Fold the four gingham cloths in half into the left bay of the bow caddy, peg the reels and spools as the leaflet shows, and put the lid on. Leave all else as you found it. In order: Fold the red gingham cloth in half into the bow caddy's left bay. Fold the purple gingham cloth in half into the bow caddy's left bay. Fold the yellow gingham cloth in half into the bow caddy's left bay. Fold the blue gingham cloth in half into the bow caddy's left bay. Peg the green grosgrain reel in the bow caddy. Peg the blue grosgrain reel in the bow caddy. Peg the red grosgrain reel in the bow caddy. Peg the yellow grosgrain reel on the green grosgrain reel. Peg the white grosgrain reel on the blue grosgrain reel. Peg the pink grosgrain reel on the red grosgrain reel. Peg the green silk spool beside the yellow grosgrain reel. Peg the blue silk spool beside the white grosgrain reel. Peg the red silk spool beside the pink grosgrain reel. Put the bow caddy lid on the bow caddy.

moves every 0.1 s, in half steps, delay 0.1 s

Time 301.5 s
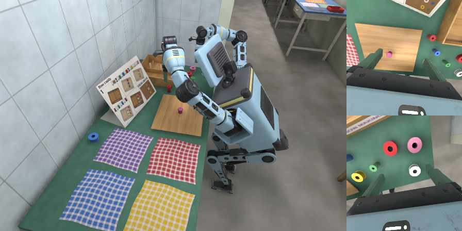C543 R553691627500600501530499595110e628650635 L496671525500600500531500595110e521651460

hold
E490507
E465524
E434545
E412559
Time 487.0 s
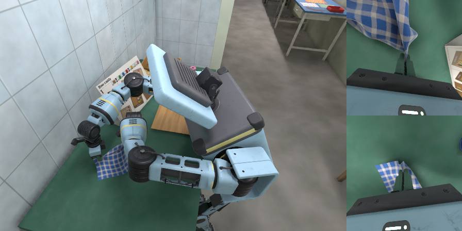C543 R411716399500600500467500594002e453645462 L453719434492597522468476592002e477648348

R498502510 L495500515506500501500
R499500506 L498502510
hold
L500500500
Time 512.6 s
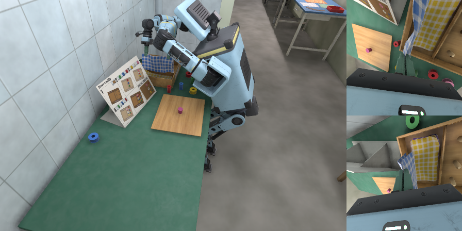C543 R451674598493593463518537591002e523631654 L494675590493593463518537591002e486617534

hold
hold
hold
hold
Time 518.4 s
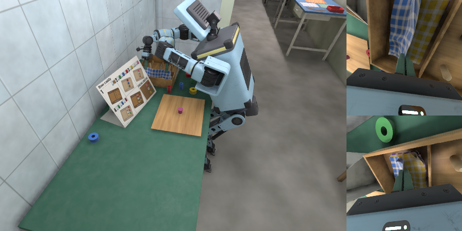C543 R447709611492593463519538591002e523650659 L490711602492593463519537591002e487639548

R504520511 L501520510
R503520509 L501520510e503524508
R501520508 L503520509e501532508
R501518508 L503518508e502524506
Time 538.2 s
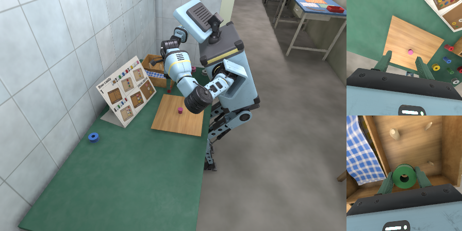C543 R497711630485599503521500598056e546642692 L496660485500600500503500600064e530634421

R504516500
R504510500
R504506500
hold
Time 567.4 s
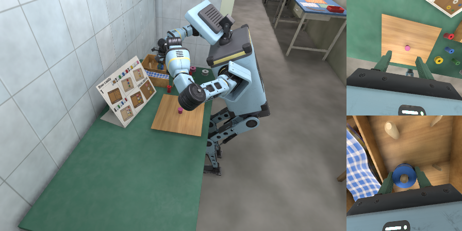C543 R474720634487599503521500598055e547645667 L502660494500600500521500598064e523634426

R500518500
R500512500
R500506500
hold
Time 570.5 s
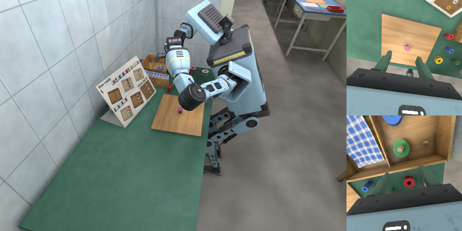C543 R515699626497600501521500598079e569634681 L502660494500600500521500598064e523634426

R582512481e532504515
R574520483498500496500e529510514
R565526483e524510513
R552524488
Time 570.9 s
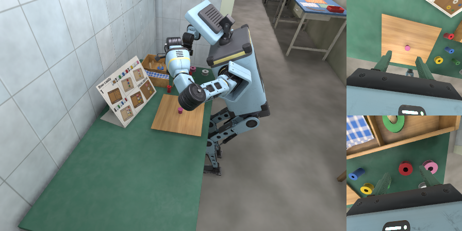C543 R532703622500600500521500598079e576636685 L502660494500600500521500598064e523634426

R538516490
R520508495
hold
hold
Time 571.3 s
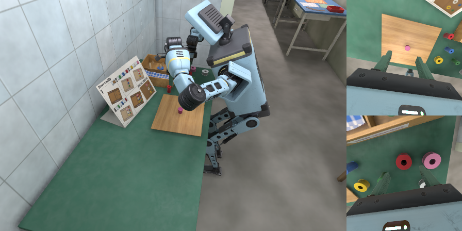C543 R537705621500600500521500598079e577637685 L502660494500600500521500598064e523634426

R500500500
hold
R500506500
R498512501
R496522502
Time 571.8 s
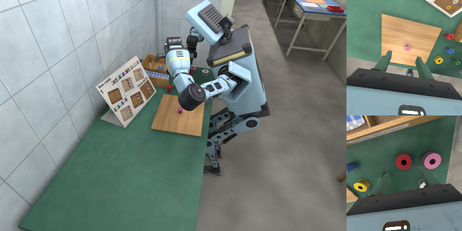C543 R537706621500600500521500598079e577638685 L502660494500600500521500598064e523634426

R496530500
R496536500
R496540500
R496538500
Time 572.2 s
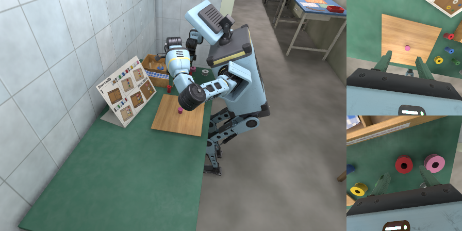C543 R536713621500600500521500598079e575641685 L502660494500600500521500598064e523634426

R498532501
R500528500
R500526500e492504497
R500524500
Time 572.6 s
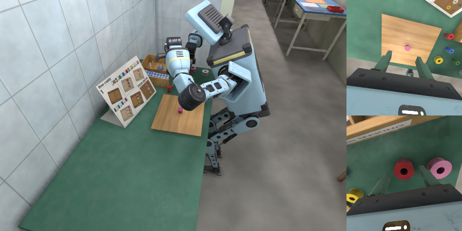C543 R535720621500600500521500598079e573644685 L502660494500600500521500598064e523634426

R498522501
R500520500
R500514500
R500508500
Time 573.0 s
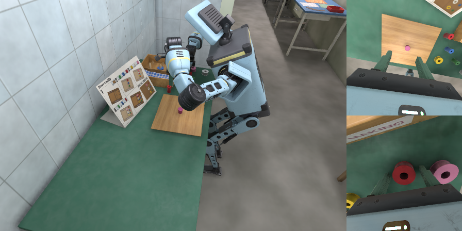C543 R535725621500600500521500598079e572645684 L502660494500600500521500598064e523634426

R500504500
hold
hold
hold
R500498500500500500495
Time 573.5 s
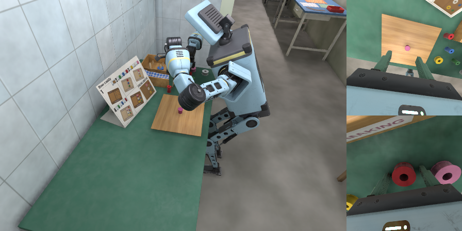C543 R535726621500600500521500598079e572646684 L502660494500600500521500598064e523634426

hold
R500500500500500500495
hold
R500500500500500500495
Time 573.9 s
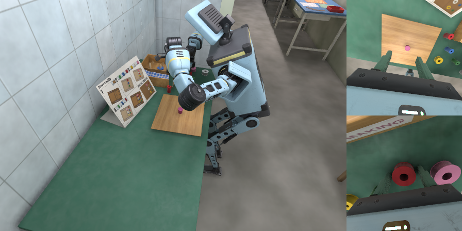C543 R535726621500600500521500598070e572645684 L502660494500600500521500598064e523634426

hold
R500500500500500500495
hold
R500500500500500500495
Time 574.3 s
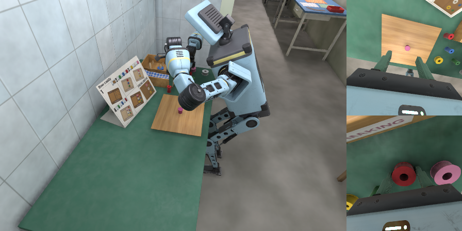C543 R535726621500600500521500598060e572645684 L502660494500600500521500598064e523634426

hold
R500500500500500500495
hold
R500500500500500500495
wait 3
R500490500
R500478500
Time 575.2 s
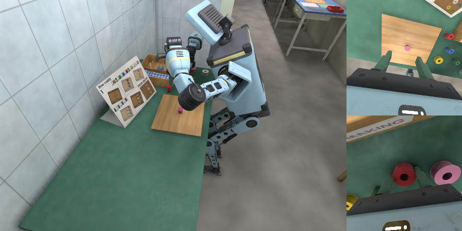C543 R535725621500600500521500598054e572645684 L502660494500600500521500598064e523634426

R500464500
R500454500
R500448500
R500446500
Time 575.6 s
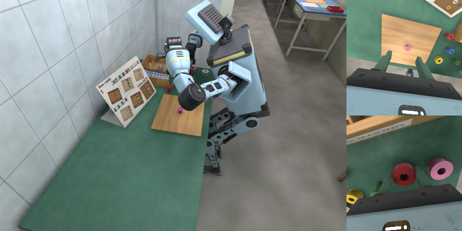C543 R535717621500600500521500598054e575642685 L502660494500600500521500598064e523634426

R500446500e512470501
R498444501
R487446502
R471450505
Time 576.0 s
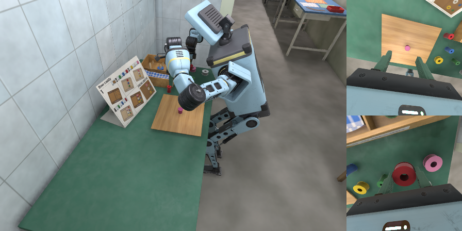C543 R535704621500600500521500598054e577636685 L502660494500600500521500598064e523634426

R448462512
R424474518
R413482519e462488481
R411486519e461486479
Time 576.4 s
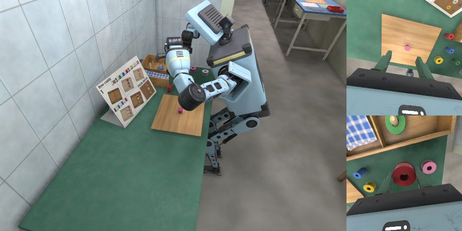C543 R522697624501600499521500598054e571633682 L502660494500600500521500598064e523634426

R412490521501500502500e459488476
R412490521
R412488521
R411488519
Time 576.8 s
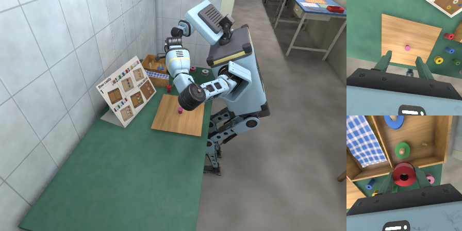C543 R503694628501600499521500598054e561632676 L502660494500600500521500598064e523634426

R411488519
R411488519e451494460
R411488519
R410488520502500504500
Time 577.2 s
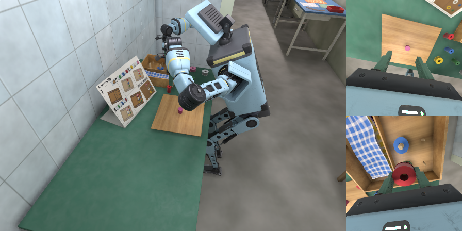C543 R483691632501600499521500598054e550631667 L502659494500600500521500598064e523634426

R412490521
R412488521
R416488519
R424492518
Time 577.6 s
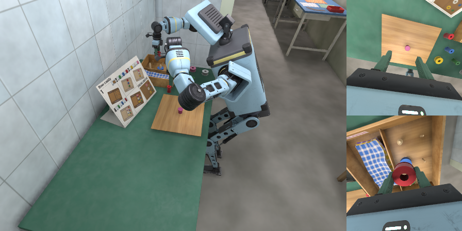C543 R464688637501600499521501598054e538635654 L502660494500600500521500598064e523634426

R440494514
R456494511
R475496508
hold
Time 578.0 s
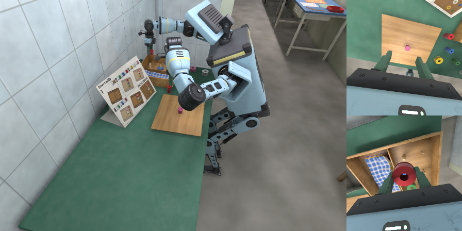C543 R453687639501600499521501598054e529638640 L501660494500600500521500598064e523634426

R498500501
hold
hold
R500508500
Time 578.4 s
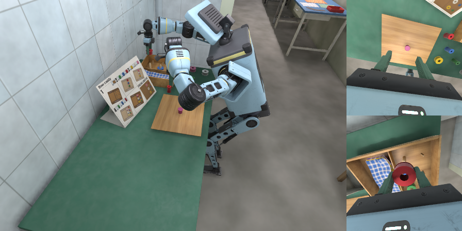C543 R452687639500600500521500598054e529638639 L502660494500600500521500598064e523634426

R502518499
R502526499
R500532500
R500536500e501512506
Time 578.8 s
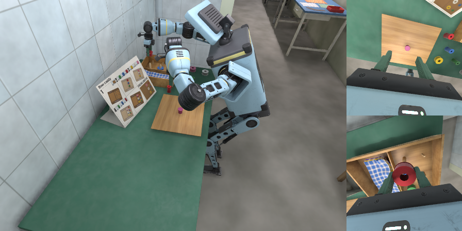C543 R453692639500600500521500598054e530640641 L502660494500600500521500598064e523634426

R500538500e503508505
R500540500
R500540500
R500540500
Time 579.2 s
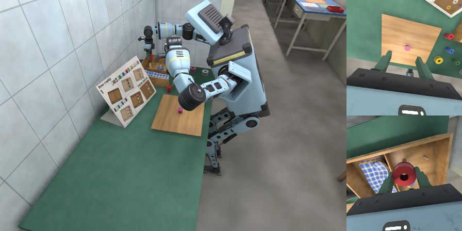C543 R452701639500600500521500598054e529644642 L502660494500600500521500598064e523634426

R500536500
R502528499
R500518500
R500516500
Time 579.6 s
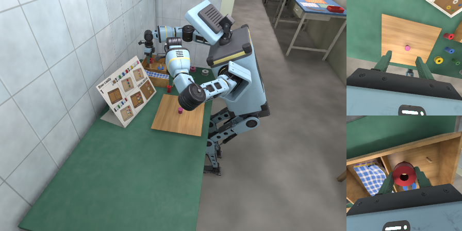C543 R453707639500600500521500598054e529647642 L502660494500600500521500598064e523634426

R500516500
R500516500
R500516500
R500516500
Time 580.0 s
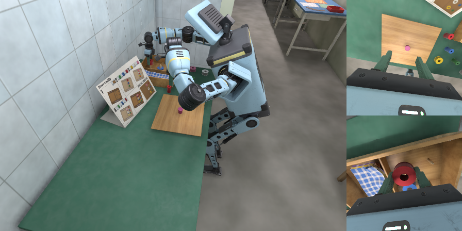C543 R453711639500600500521500598054e529649642 L502660494500600500521500598064e523634426

R500514500
R500510500
R500506500
R500504500
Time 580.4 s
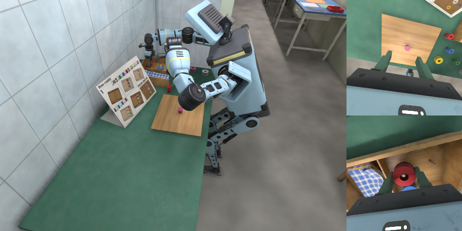C543 R453713639500600500521500598054e529650642 L502660494500600500521500598064e523634426

hold
hold
hold
R500504500
R500510500
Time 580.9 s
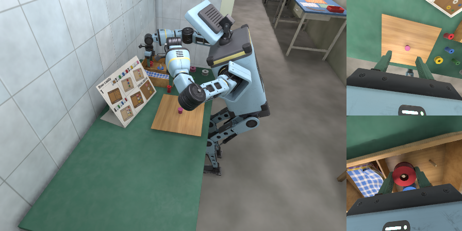C543 R453714639500600500521500598054e529651642 L502660494500600500521500598064e523634426

R500514500
R500518500
R500522500
R500524500
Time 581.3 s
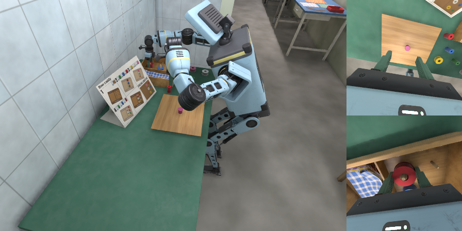C543 R453718639500600500521500598054e529653641 L502660494500600500521500598064e523634426

R500522500
R500522500
R500518500
R500512500
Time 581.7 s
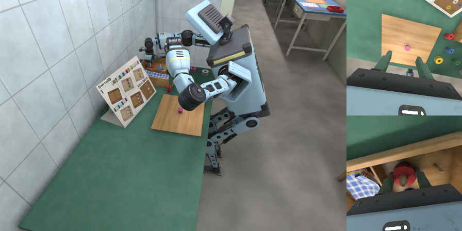C543 R453722639500600500521500598054e529656641 L502660494500600500521500598064e523634426

hold
R500504500
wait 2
R500504500500500500511
hold
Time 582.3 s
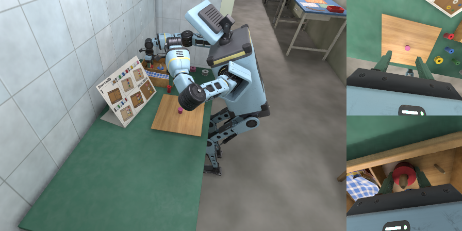C543 R453723639500600500521500598055e529656640 L502660494500600500521500598064e523634426

hold
hold
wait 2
R500494500
R500484500
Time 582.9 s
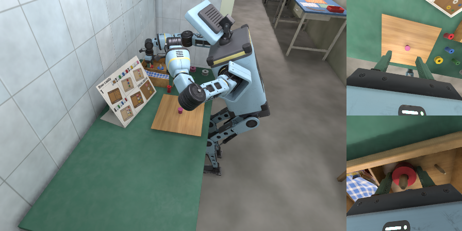C543 R453723639500600500521500598065e529656640 L502660494500600500521500598064e523634426

R500470500
R500460500
R500452500e503468505
R500448500e502466504
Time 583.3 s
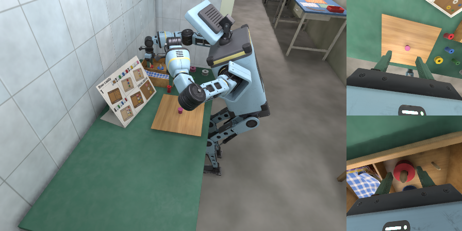C543 R453716639500600500521500598065e529651642 L502660494500600500521500598064e523634426

R500446500e504468503
R503446496500500500500
R516452488500500500503
R537464471
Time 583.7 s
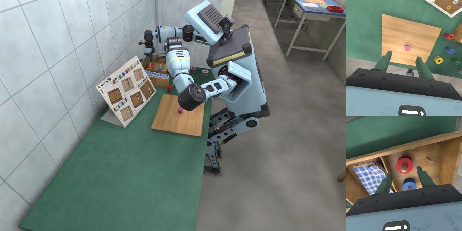C543 R453704638500600500521500598065e531644645 L501660494500600500521500598064e523634426

R555478457
R565488450
R568494444e534474541
R570498443499500498500e527476531
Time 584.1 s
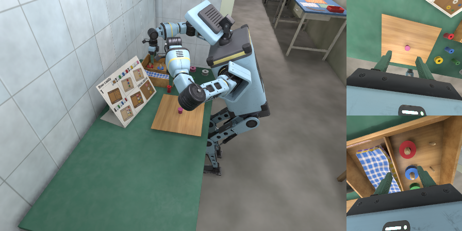C543 R465700629499600500521500598068e539637656 L502660494500600500521500598064e523634426

R570498443499500498504e524482526
R570498443e522484522
R568498444e516484514
R570496443
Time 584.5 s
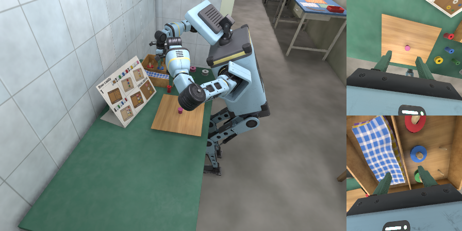C543 R480699617499600501521500598072e544633661 L502659494500600500521500598064e523634426

R570498443499500498504
R570496443
R569496446
R569496446499500498500e502482495
